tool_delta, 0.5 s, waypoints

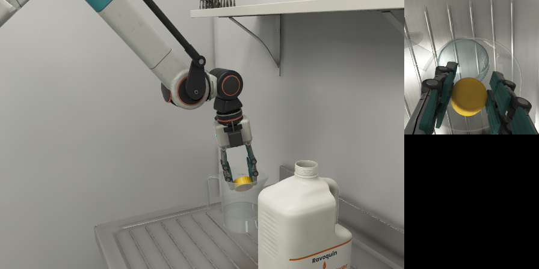R 84 404 982, 15 99 7, 99 -16 6, 46. Camera 544, -1 28 96, 100 4 0

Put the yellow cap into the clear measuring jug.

R497492548519493500490
